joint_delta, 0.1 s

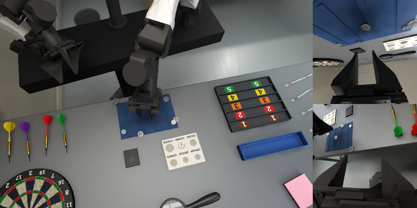R joints 50 -70 162 43 111 -116, 256 -220 113, 70 28 -66, -16 -83 -53, 75. L joints 41 25 98 16 101 12, 450 -13 57, 62 -29 -73, 42 91 0, 32. Camera 665 -49 631, -39 13 -91, 32 95 0

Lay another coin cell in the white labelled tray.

L554502487548529546500
